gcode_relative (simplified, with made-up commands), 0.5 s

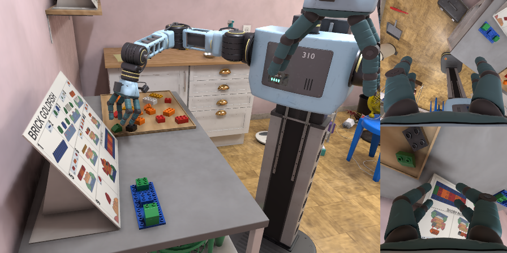R 438 -447 98, 32 0 -95, 4 100 1, 44, tips 19 -30 131, 19 30 131, -19 29 131, -19 -30 131. L 558 164 406, 0 0 -100, 0 -100 0, 112, tips 19 66 131, 19 -66 131, -19 -66 131, -19 66 131. Base. Camera 997 248 511, -72 -52 -45, -60 80 4

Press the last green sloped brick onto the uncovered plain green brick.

T1 G91 G1 X-13.6 Y-53.4 Z-21.8 A-0.4 B0.9 C-7.2 S43.5
